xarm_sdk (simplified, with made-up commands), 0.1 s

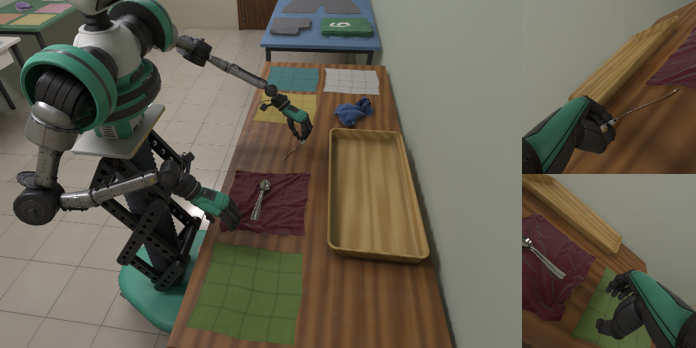R 334 -203 901, 9 1 -100, 100 0 9, 50, tips 15 14 124, 21 79 125, 4 79 125, -13 80 122, -28 81 110. L 522 335 830, 19 -13 -97, -90 37 -23, 0, tips 16 -43 121, 21 -58 124, 4 -58 124, -12 -63 121, -28 -58 109. Base. Camera 575 -858 1680, -14 74 -66, 99 15 -3
right.set_servo_cartesian([334.4, -202.8, 901.2, 174.9, -0.4, 90.2])
right.set_gripper_position(442)
right.move_thumb(14.6, 14.1, 124.3)
right.move_index(21.0, 78.9, 125.4)
right.move_middle(3.7, 79.2, 125.3)
right.move_ring(-12.8, 80.2, 122.0)
right.move_little(-28.0, 81.2, 109.6)
left.set_servo_cartesian([522.4, 334.5, 830.2, -166.9, -2.6, -112.8])
left.set_gripper_position(0)
left.move_thumb(16.1, -43.4, 121.4)
left.move_index(21.5, -57.8, 124.3)
left.move_middle(3.7, -58.5, 123.7)
left.move_ring(-12.1, -62.7, 120.7)
left.move_little(-27.7, -57.9, 109.2)
base.move(0.0, 0.0, 0.0)

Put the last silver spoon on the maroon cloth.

right.set_servo_cartesian([334.2, -202.8, 901.3, 174.9, -0.4, 90.2])
right.set_gripper_position(441)
right.move_thumb(14.7, 13.9, 124.3)
right.move_index(20.9, 78.2, 125.5)
right.move_middle(3.7, 78.4, 125.2)
right.move_ring(-12.8, 80.4, 122.0)
right.move_little(-28.0, 81.3, 109.6)
left.set_servo_cartesian([519.6, 332.9, 840.2, -163.8, -4.4, -112.0])
left.move_thumb(17.0, -55.4, 116.2)
left.move_index(20.7, -47.7, 120.5)
left.move_middle(4.0, -55.5, 122.8)
left.move_ring(-12.1, -62.8, 120.4)
left.move_little(-27.6, -58.1, 109.2)
